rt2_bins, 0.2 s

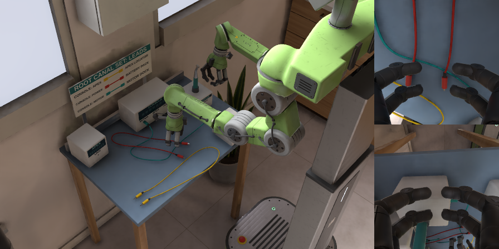R 571 -74 110, 1 26 -97, -100 3 0, 12, tips 18 -14 131, 18 14 131, -18 14 131, -18 -14 130. L 482 246 43, -1 2 -100, 57 -82 -2, 39, tips 18 27 131, 18 -27 130, -18 -27 130, -18 28 131. Base. Camera -427 1088 1445, 48 -49 -73, -71 -71 0

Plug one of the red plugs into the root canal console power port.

0 128 128 128 128 128 128 230 128 128 128 128 128 128 128 128 128 128 128 128 132 119 128 126 128 130 200 128 127 130 128 138 124 128 138 124 128 118 124 128 128 128
